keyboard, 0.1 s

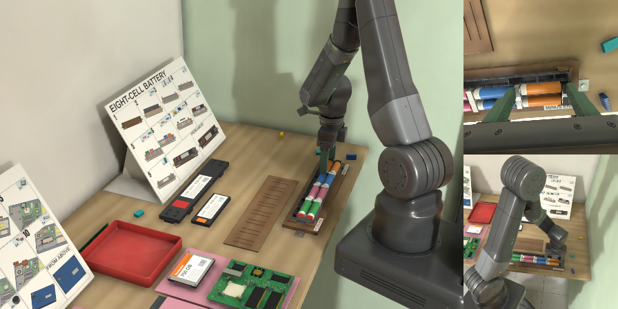R 271 798 1390, 0 100 0, 39 0 92, 78. Base. Camera 842, 0 49 87, 100 1 0

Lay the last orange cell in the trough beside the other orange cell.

-
